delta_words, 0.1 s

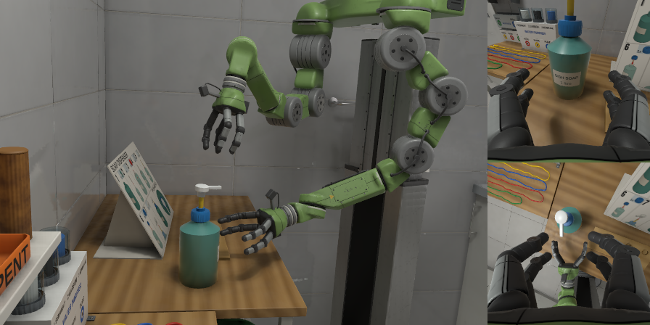R -53 188 1131, -18 94 -29, -50 17 85, 60, tips 18 -38 147, 18 38 147, -18 38 147, -18 -38 147. L -2 419 1117, -86 21 -47, -48 0 88, 122, tips 18 69 147, 18 -69 147, -18 -69 147, -18 69 147. Base. Camera 1308, 1 20 98, 100 -5 0

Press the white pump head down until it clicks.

R left 1 down 1 open 1t500500500m500500500r500500500 L right 10 up 12 away 6 tipaway 0 close 1t500500500i500500500m500500500r500500500 B500500500
